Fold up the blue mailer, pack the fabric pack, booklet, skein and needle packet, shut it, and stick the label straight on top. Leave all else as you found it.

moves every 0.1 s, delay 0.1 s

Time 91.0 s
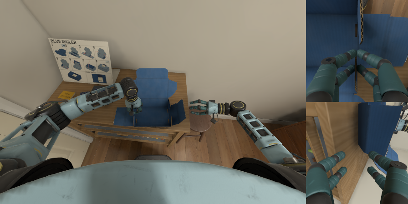C558 R560641327412539525459409500045t519469631i519531631m481530631r481470631e606595240 L470644325499600500400499499000t519506630i519493630m481490631r481506631e405585285 E500558

hold
L499499499
L499499498
hold
hold
L499499499
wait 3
L499500498
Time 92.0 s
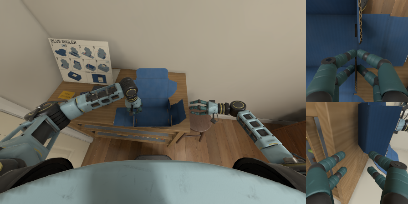C558 R560641327412539525459409500045t519469631i519531631m481530631r481470631e606595240 L470643325499600500400499499000t519506630i519493630m481490631r481506631e405585285 E500558

L499501497
L499502496
L499502496
L499503496
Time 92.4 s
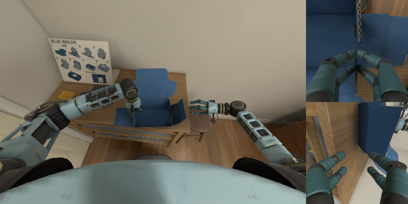C558 R560641327412539525459409500045t519469631i519531631m481530631r481470631e606595240 L470644324499600500400499499000t519506630i519493630m481490631r481506631e404585285 E500558

L499503496
hold
Lt500499500
L500500499t500502500i500499500m500501499r500499499
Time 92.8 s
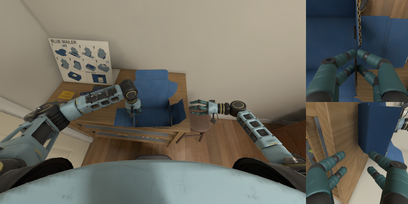C558 R560641327412539525459409500045t519469631i519531631m481530631r481470631e606595240 L470645323499600500400499499000t519506630i519493630m481490631r481506631e404586284 E500558

Lt500508501i500493501m500495500r500507500
Lt500511501i500489501m500491500r500512500
Lt500510500i500489500m500491500r500512500
Lt500506500i500493500m500494500
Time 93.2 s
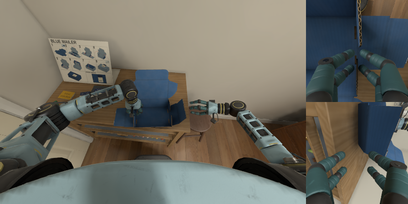C558 R560641327412539525459409500045t519469631i519531631m481530631r481470631e606595240 L470645323499600500400499499016t519517631i519484631m481483631r481515631e404586284 E500558

Lr500504500
hold
L499500498501500500500
L499500493503500500500
L499501487505500500500
